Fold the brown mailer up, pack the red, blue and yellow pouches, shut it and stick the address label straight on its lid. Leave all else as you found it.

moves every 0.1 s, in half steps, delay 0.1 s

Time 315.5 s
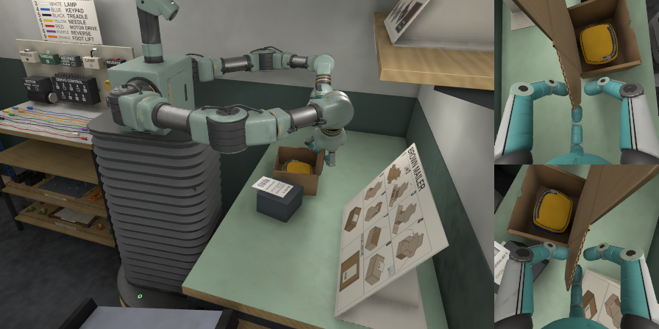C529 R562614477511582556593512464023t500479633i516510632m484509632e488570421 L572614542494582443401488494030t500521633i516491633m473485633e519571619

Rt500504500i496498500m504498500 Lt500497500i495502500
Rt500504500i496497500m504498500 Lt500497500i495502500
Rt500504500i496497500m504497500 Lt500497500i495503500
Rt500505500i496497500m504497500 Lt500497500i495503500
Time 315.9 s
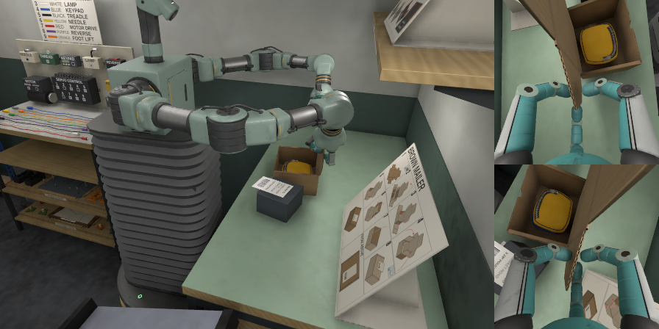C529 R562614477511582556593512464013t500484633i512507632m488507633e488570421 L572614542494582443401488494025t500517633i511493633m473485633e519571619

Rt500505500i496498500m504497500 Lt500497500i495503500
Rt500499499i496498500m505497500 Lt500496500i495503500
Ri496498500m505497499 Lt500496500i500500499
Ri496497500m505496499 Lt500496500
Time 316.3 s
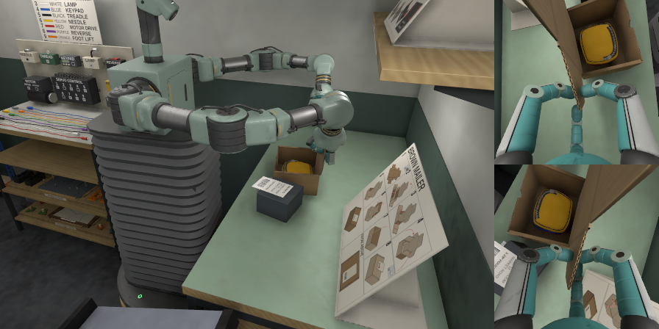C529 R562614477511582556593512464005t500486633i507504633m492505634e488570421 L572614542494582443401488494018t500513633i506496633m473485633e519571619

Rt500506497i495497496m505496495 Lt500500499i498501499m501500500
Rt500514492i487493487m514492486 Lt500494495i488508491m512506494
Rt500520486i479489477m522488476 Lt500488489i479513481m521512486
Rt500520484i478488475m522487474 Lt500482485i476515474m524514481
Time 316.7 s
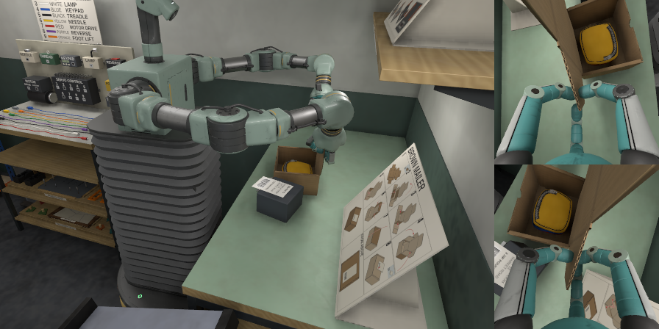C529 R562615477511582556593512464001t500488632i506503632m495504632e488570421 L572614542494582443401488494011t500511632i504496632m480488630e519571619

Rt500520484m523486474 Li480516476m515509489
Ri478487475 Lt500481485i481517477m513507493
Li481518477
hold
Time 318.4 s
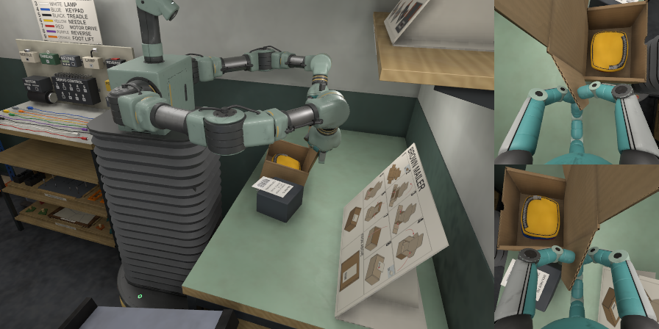C529 R557614479510582556572533439000t500489632i505504632m495504632e486570418 L566614542490582444414465463003t500510632i499495631m487494627e517570621

R479496515507546530500 L465496484504456530500
R479496518507548530500 L465496481504456530500t500482484i481517475
R480498520506548531500 L466496477503456528500m514507488
R480498523507548530500 L468498476503456528500
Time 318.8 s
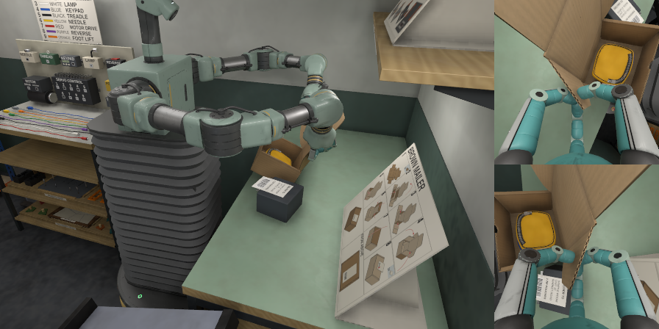C529 R554614481511582556546546424000t500489633i505504632m495504632e484570416 L560614539491582444434453442004t500509631i497494629m487494628e516571623

R482498521507548530500 L469498474503456528500i483517478
R483500523508548528500 L470500473503456528500
R484500524507550527500 L472500472503454528500
R484502527507550527500m522485475 L472502469501454527500
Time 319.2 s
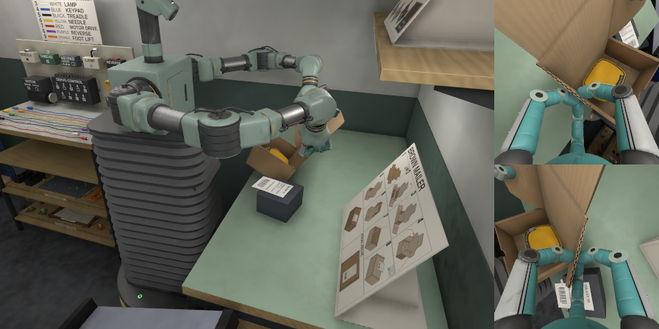C529 R552615485513582556515554417000t500489633i506504632m496505632e483570415 L556615535492582443460446426005t500509633i496494629m486494627e516571624

R486500525508548525500t500520483 L473502470501456524500
R490500518507534518500m521485475 L480500477500470517500
R493498513
L494498491499496504500
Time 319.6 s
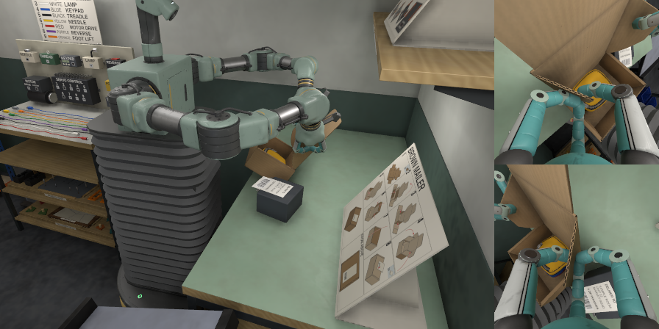C529 R550615487515582555491557418001t500489633i507504632m497506632e483571415 L553615532495582443481443420007t500510634i495495628m484495627e516572624

hold
hold
hold
R500488503501502493500 L500488494499502493500
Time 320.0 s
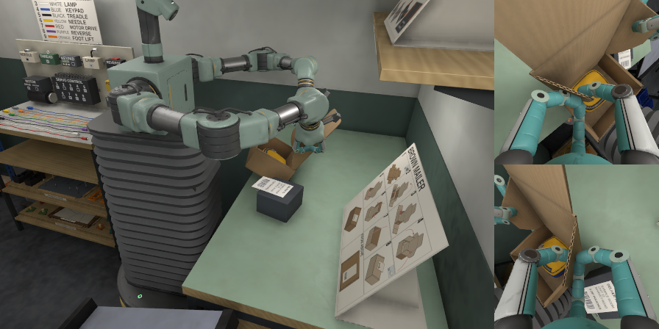C529 R550615488516582555489557418001t500489633i507504632m497506632e483571415 L553615531494582443483443420007t500510634i494495627m484495626e516572623

R503480500501502484500 L504480493499504484500
R506476500502502479500t500520482m520483476 L509474492499504479500
R507478499500502477500 L510476490497504477500
R507484499502502479500 L510480490497504477500
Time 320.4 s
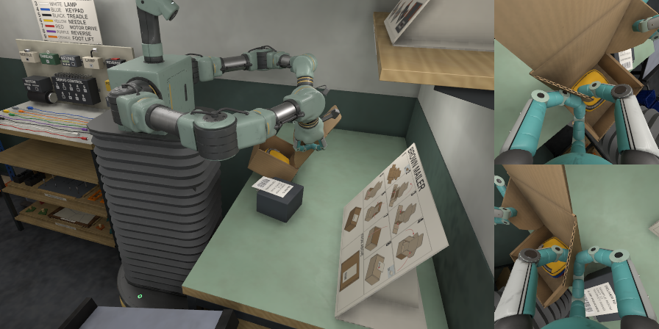C529 R551613487523581555493557418001t500489633i507504632m497506632e481570413 L554613531500582443477445420007t500510634i494496627m484496626e516570624

R507488499502502479500 L510486490497504477500
R507492499502502479500 L510490490497504477500
R507492499500502477500 L510492490497504477500
R507496499500502477500 L510494490497506477500
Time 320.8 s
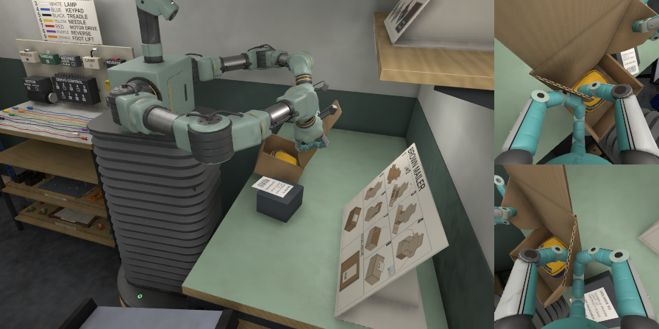C529 R554611486535577553499557418001t500489633i507504632m497505632e478571410 L557611530511581443468448420007t500510634i494496627m484496626e515569625

R507498501502502476500 L510496490499506476500
R507502501503502477500 L511498492499504476500
R508502500503502477500 L510500490499504476500
R507506499502502479500t500520481m519483476 L510504490499504479500
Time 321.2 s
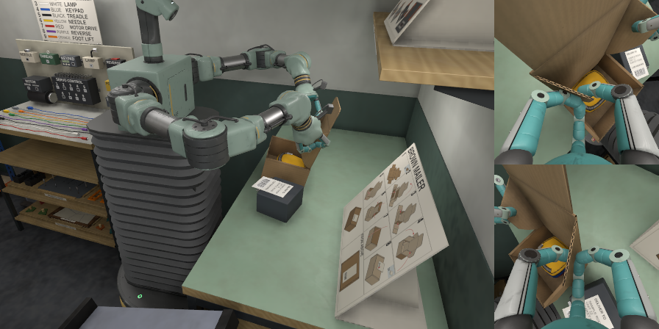C529 R555611485544572553505557418001t500489633i507504632m497505632e476573408 L559610529520579442461452421007t500510634i494496627m483496626e515570625

R506508500500502477500 L510506490499506479500
R507512499500502477500 L509510492499506479500
R507514501500502477500 L509512492497504477500e500508500
R504512501501500484500 L504510493497504483500e500506500
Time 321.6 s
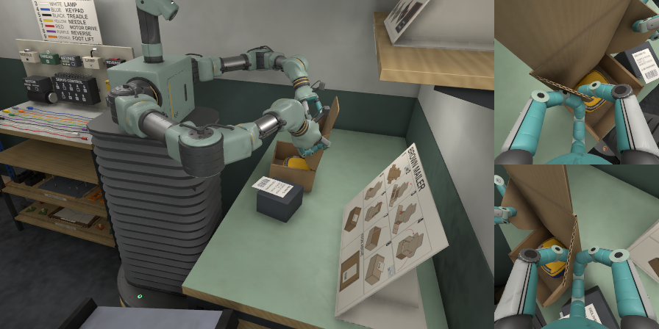C529 R557613484554566551510555417001t500489633i507504632m497505632e474576406 L562612528528576442454457422007t500510634i494496627m483496626e515571626

Le501506499
R499498504m518483477
hold
hold
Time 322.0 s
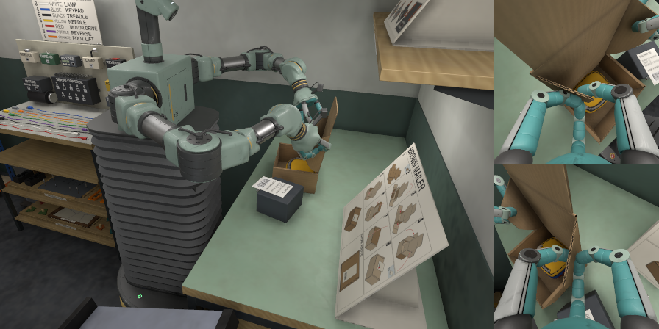C529 R558614484558564551513555418001t500489633i507504632m497505632e473579405 L563613527532574441452459422007t500510634i494496627m483496626e514571626

R491498514t500519483i478487478m517483480 L492500497t500482483i488515484m516504492
R484498521t500517485i481489482m513485484 L486502497t500485486i491513488m512502495
R477498528t500515487i483490485m511486487 L480504500t500487488i493512491m510500497
R476500530t500514488i485491487m509486489 L475506503t500488489i495511492m508500498
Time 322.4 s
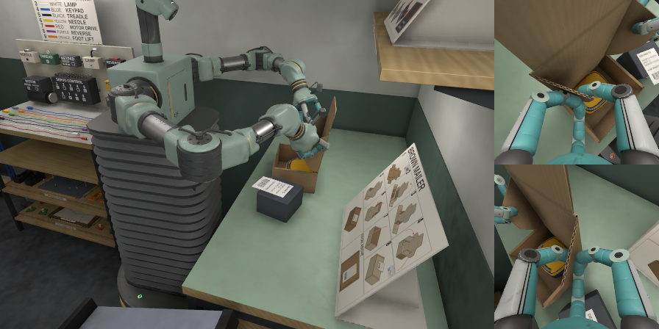C529 R556614485558563551513555418001t500488634i507504632m497506632e473579405 L562613528532574441452459422007t500510634i494495627m483495626e514571627

R474502531t500513489i486492489m507487491 L473510504t500489490i496511494m507499499
R474504528t500513489i487492490m510490490 L470514504i497510495m506499500
R474506528t500513489i487493491m509491491 L469516506t500490491m505498500
R474508525i488493492 L469518506i498509495
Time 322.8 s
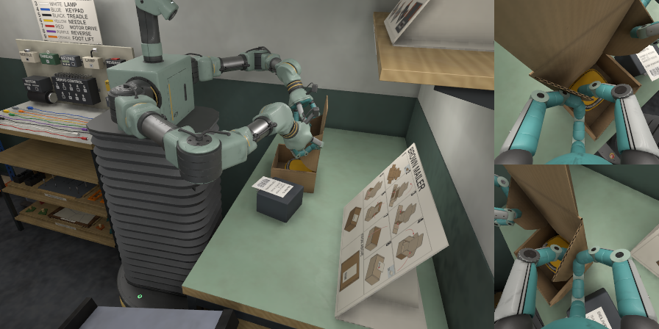C529 R552615489558563551512555418003t500487635i507504631m497506631e473579405 L558614529533574441451459423007t500510634i494495628m483495626e513572629

R476510524t500513489m508491492 L469520506t500491492i498509496m504498501
R476510521t500512491e503506503 L472522506
R483508517t500512491i488493493m508492493e506504506 L477518503
Re506502506
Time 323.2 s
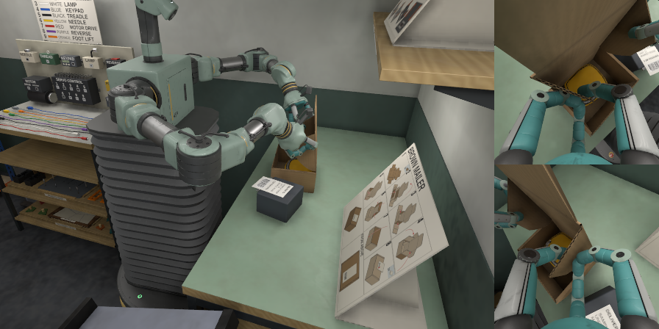C529 R548616491558563551513555418003t500486636i508504631m497505631e472581405 L554616530533573441451459423007t500510634i494496628m483495627e511574632

hold
Rm508493493 Lt500492493m504497501
Rt500512490 Li499509497
R497502506 L496506499
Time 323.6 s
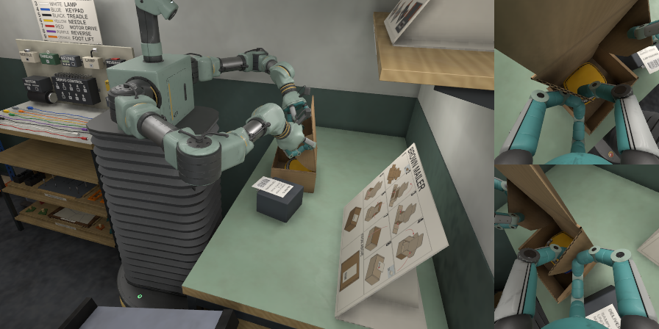C529 R548617492558563552513555418003t500485636i507504631m496504631e473581405 L553617531533574441451459423007t500510634i494495628m483495627e511574632

R491506508 L489510506
R484510510 L482516513
R477514511 L476522518
R473516510 L474524520
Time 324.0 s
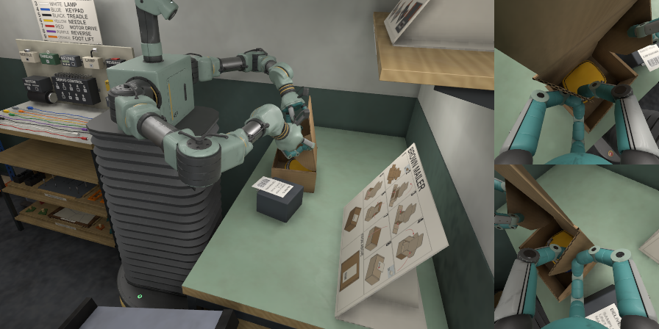C529 R546618493558563552513556418003t500485636i507504630m496504631e472581404 L551618532532574441451459423007t500510634i495496628m483494627e510574633

R473518510 L476528518
R475520508 L476528515
R482516507 L482524510
hold
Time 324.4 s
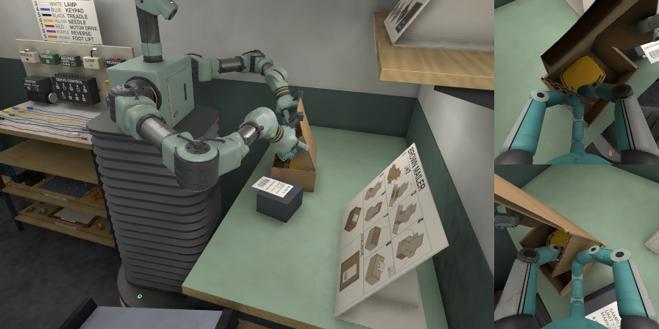C529 R542621494558563552513556418003t500485636i507503630m496504631e471584404 L547622535533573440451459423007t500510634i495495629m484493627e507577637

hold
hold
hold
R493506504 L494510503
R487514507 L489518503
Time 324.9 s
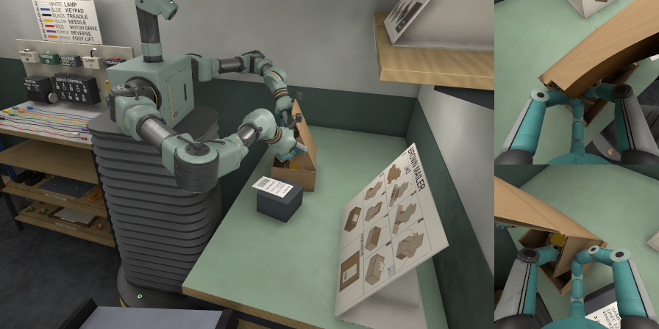C529 R542622494558563552513555418002t500485636i507503630m496503631e471585404 L546623535532574440451459423007t500510634i495496628m484493627e507577637

R480520508 L484526504
R480522508 L484528504
R480524506 L484530507
R483524503 L486530508
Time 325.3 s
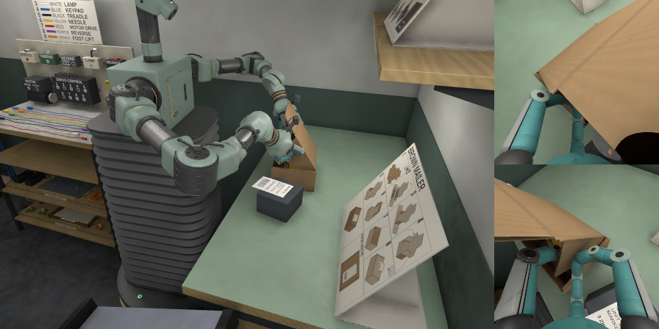C529 R539624495558563552513555418002t500485636i507503630m496503631e470587403 L544626535532574440451459423007t500510633i495496629m484493628e506579638

R484522501 L487530510
R486520503 L490526510
R490514501 L493518507
L496510504
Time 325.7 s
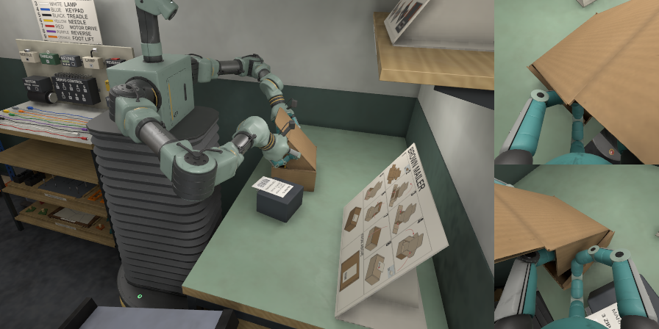C529 R537628495558563552514555418002t500485636i507503630m496503631e469590403 L543631537532574441451459423007t500510633i495495629m484493628e505582639

hold
hold
Ri489495494m508495494 L499500504i497507495
R497498500t500508492i494498497m502498497 L499500507t500497495i503504498m502499501
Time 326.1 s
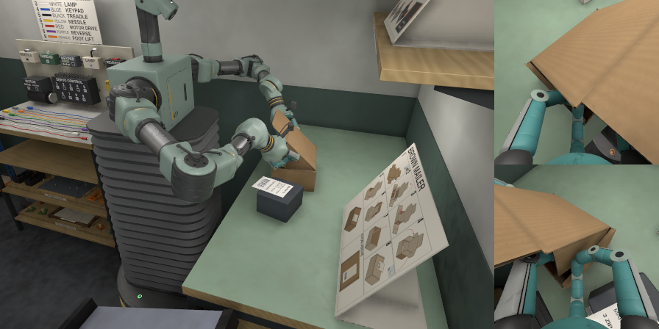C529 R536629495558563552514555418002t500485636i507503630m496503630e469591403 L542633537532574441451459423007t500510633i496495629m484493628e504582640

Rt500499496i504504501m493503501 L499498510t500505499i514498502m499497503
Rt500494496i511508502m486507502 Lt500511501i521493504m497496505
Rt500493497i512508503m485508503 L499496507t500511501i522493504
R494496500t500494498m486506503 L497496506t500508500i518494503m497498503
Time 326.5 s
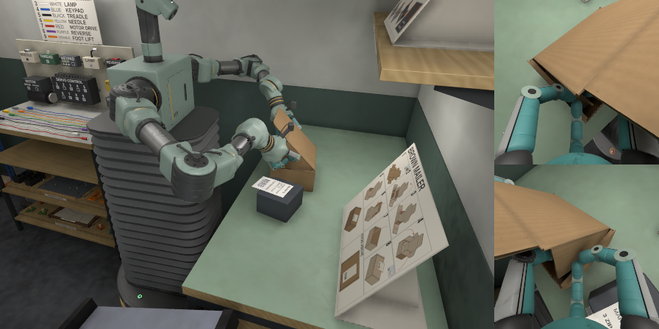C529 R536630495558563552513555418015t500481633i513507631m489508631e469591403 L542633539532574441451459423017t500518633i509492631m483490631e503582641

Rt500498500m490504502 L499496507t500502499i513496502m497499502
Rm498501500 L497496506m499500500
Rm502499500 L499494507
R494494500i501500500 L496492507i502501500
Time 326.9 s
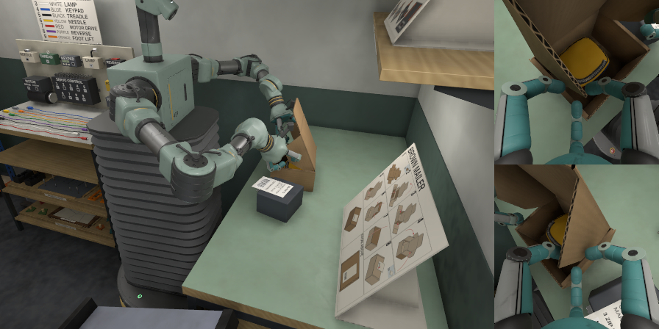C529 R536629495558563552513555418030t500478633i519511632m478512633e468591403 L542633540532574440451459423032t500522633i524486633m481489633e502582642

R483484503 L486484508i500502500
R469472506 L472476508i498502500
R456460504501500501500 L463468514501500504500i496502499
R451458496500500506500i500499500 L463466522503500508500i496502499
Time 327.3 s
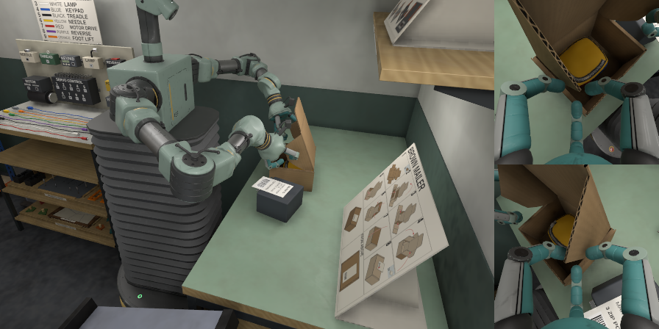C529 R532626496557563552513556418029t500478633i520512633m481511633e468589402 L539629542531574441451459423031t500522633i524487633m481489633e500581644

R455468469504500518500 L476474538506500520500i496502499
R463480446506500528500i499499500 L490484549507500527500i496502500
R478488452506500525500i499500500 L500492540504500524500i497501500
R487492473 L500496520i499500500
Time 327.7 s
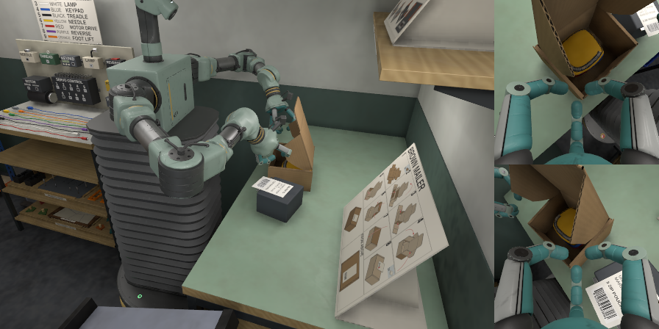C529 R526622490551568553507558419028t500478633i520511633m481511633e463585398 L536626548523579443456456422028t500522633i520490633m481489633e497578647

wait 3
R499498499
hold
hold
L500498500
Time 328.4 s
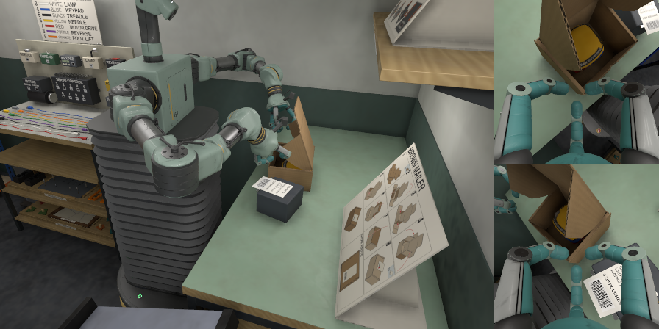C529 R525622488548569554505559420028t500478633i519511633m481511633e461583396 L536626550520580443457455422028t500522633i519489633m481489633e496577648

hold
hold
L497498500
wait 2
Ri502501505
Ri516509506
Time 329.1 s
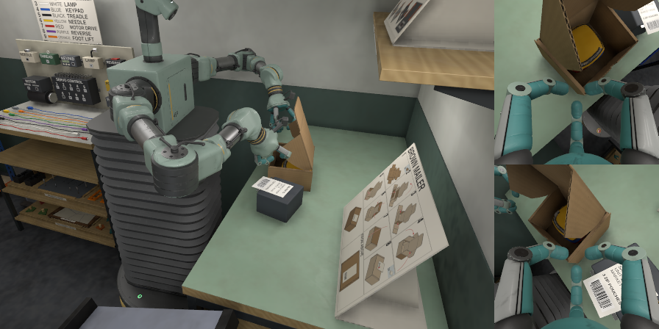C529 R525622488548569554505559420028t500478633i519511633m481511633e461583396 L536627550520580443457455422028t500522633i519489633m481489633e496577648

Ri517509506
Ri515508505
Ri509505504
Ri506504504
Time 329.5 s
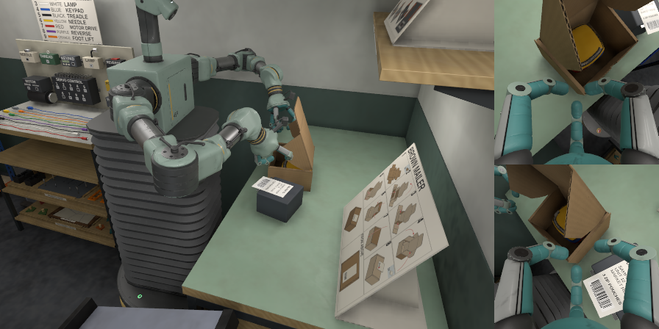C529 R525622488548569554505559420040t500478633i535520640m481511633e461583396 L536627550520580443457455422028t500522633i519489633m481489633e496577648

Ri506504503
Ri506504503
Ri506504503
Ri506504502
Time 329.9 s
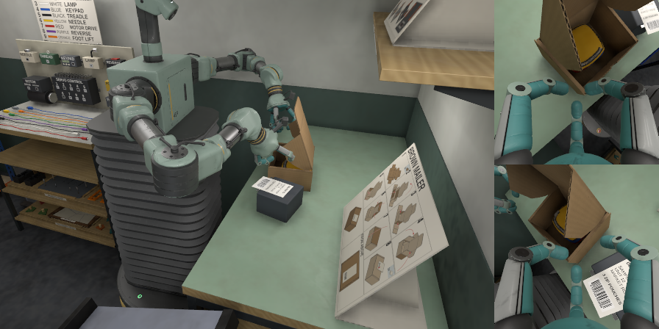C529 R525622488548569554505559420046t500478633i543525644m481511633e461583396 L536627550520580443457455422028t500522633i519489633m481489633e496577648

Ri507504502
Ri507504502
Ri507504501
R499494496500504503500i507504501 L499498501501498501500t500504500i504497500m496498500
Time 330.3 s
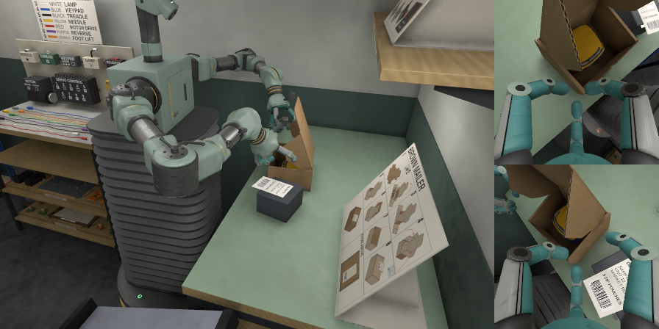C529 R525622488548569554505559420054t500478633i553531648m481511633e461583396 L536627550520580443457455422028t500522633i519489633m481489633e496577648

R507470479500524517500i507504501 L508498511501490513500t500511501i511493503m489493503
R517444458500548534500i507504500 L520500526501482524500t500513507i515491510m485491510
R526424446500566545500i507504500 L528500534500476531500t500514509
R531418446501574550500i507504499e535412524 L528500537501474533500m493496506
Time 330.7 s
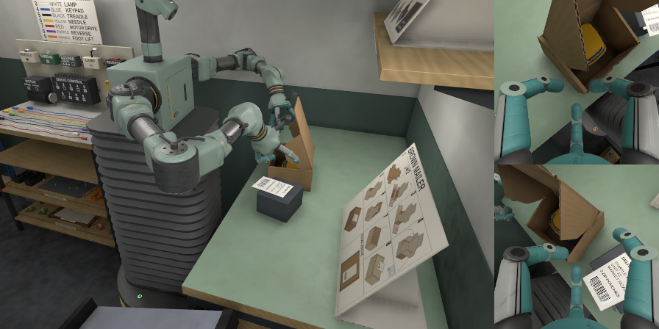C529 R526618485548573548491559420060t500478633i560535649m481511633e462579396 L538627552518581444464453420048t500532635i528484637m472484637e496577648

R537418461505578545500i507504499 L525500528501472533500
R545420475508580540500i506503499 L521502521503470534500t500501501
R555424496513582533500i504502499 L517504511503468531500
R564426510515584527500 L514506503503468531500
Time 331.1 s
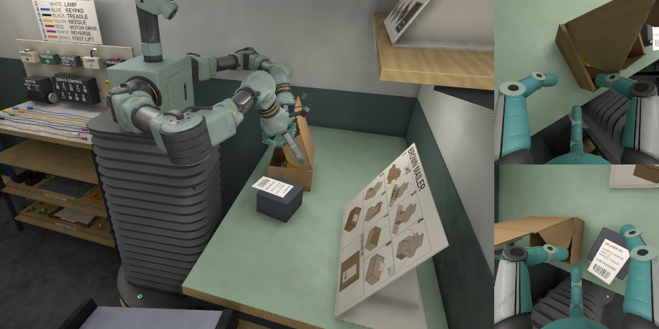C529 R533605477543585530442552437066t500478633i569540647m481511633e468565401 L542627557510584447487448415065t500540643i535480642m465480643e497576647

R569428522517586523500 L511506497504468530500
R571430529517586520500 L509508494504468530500
R571432531517586520500 L506508492504466530500
R568434534517586517500 L506508489504466527500
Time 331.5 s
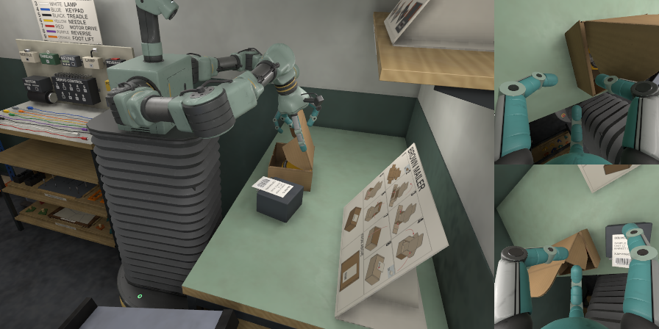C529 R545593479541590517412544480068t500478633i571541647m481511633e479555414 L545629557504587450514450414065t500540642i535480642m465480643e501576644

R562442543518588516500 L504508487504466527500
R555450555520588511500 L504508484504466527500e526498472
R544464569520588509500 L503508483504466527500e524496473
R535472581520586506500 L503508483504466527500
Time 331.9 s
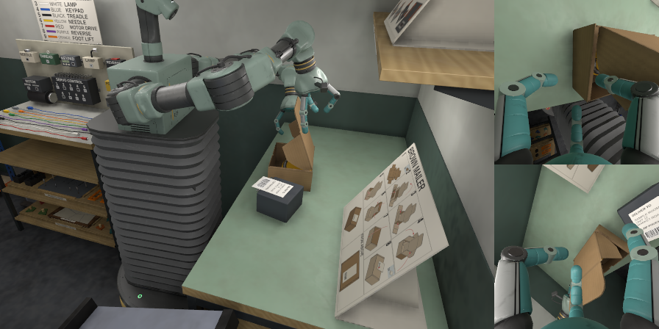C529 R556583486537593506411534532068t500478633i571541647m481511633e489546431 L546631556499588452539456419065t500540642i535480642m465480643e504576640

R529482589520588503500 L503508483504466527500
R526482595520588500500 L503508483506466528500
R525484596520588500500 L503508483506466528500
R522486591520582500500 L501508484504468527500
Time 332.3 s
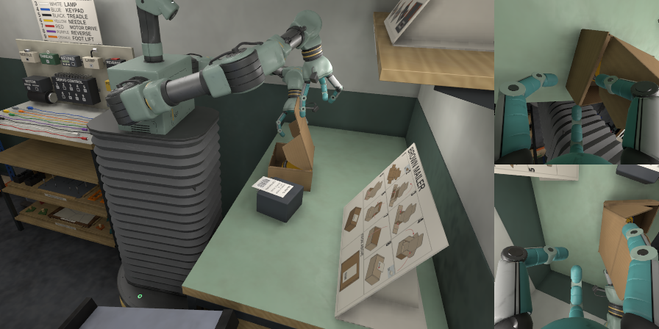C529 R563579503535594497444524579068t500478633i571541647m481511633e497542457 L547633553493589454563468430065t500540642i535480642m465480643e508576635

R514490562514558500500 L500504489501476518500
R506494531
R499496507501510499500
hold
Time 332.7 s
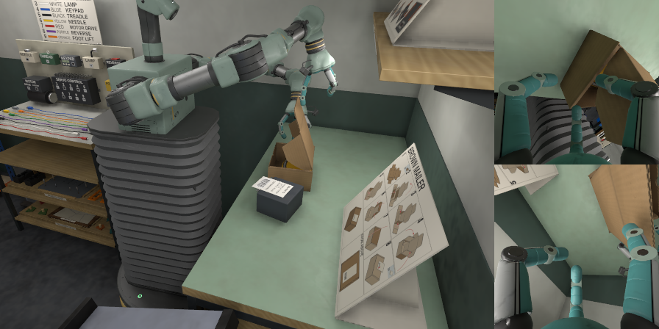C529 R566578513533594493472517594068t500478633i571541647m481511633e498541469 L547635551490588454575476438065t500540642i535480642m465480643e510577634

hold
R486502500 L499500496
R473506504 L499502493
R463510506 L499504490
